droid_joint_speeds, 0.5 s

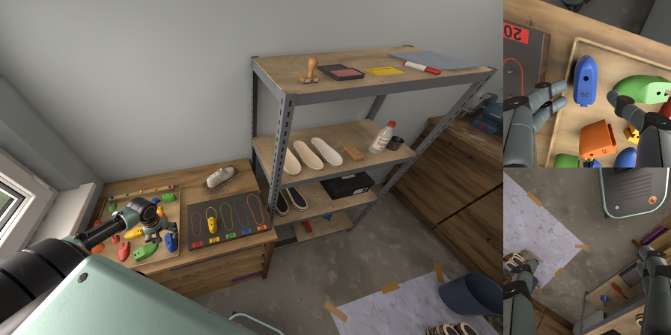R joints -45 8 132 0 -86 -76, 181 -280 937, 1 -10 -99, 15 98 -10, 126, tips 0 -75 146, 12 74 147, -12 74 147. L joints -26 53 95 51 -67 -37, 299 498 906, 0 0 -100, -76 66 0, 51, tips 0 34 145, 12 -33 147, -12 -34 146. Torso joints 917. Base. Camera 126 30 1680, 65 24 -72, 35 -94 0

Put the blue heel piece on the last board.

[0.00, 0.00, 0.00, 0.00, 0.00, 0.00, 0.00, 0.000, 0.000, 0.000, 0.000, 0.000, 0.000, 0.000, 0.000, 0.000, 0.16, -0.27, -0.24, -0.19, -0.01, -0.25, 0.59, 0.000, 0.000, 0.000, 0.000, 0.000, 0.000, 0.000, 0.000, 0.000, 0.000, 0.000, 0.000, 0.000]
